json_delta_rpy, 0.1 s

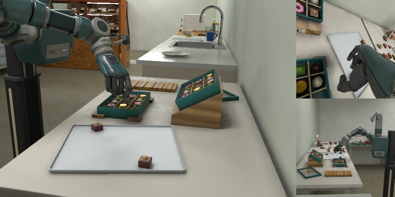R 518 -168 85, 0 0 -100, 91 -42 0, 28, tips 16 18 107, 16 78 109, 6 44 74, -10 41 66, -21 39 59. Base. Camera 992 -926 352, -42 86 -29, 90 44 3

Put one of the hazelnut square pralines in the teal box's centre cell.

{"arm": {"position": {"x": 16.1, "y": -16.7, "z": -0.2}, "rotation": {"roll": 0.1, "pitch": 0.1, "yaw": 0.3}, "grip": 0.18}}
